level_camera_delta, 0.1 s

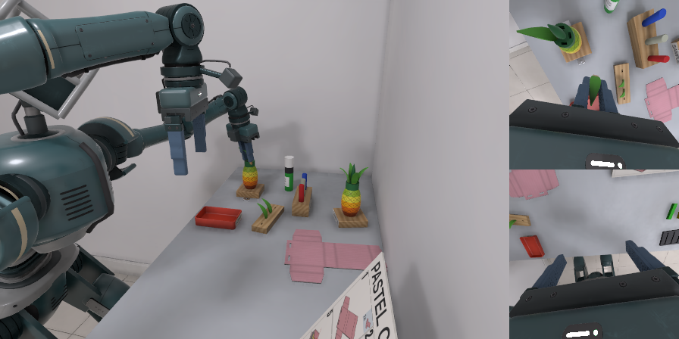R -116 177 547, 0 100 0, -11 0 -99, 110. L -33 354 1060, 16 98 12, 67 -1 -74, 18. Base. Camera 535, -1 35 94, 100 3 0

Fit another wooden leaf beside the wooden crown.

R500500500 L492487543499474500482 B500500500
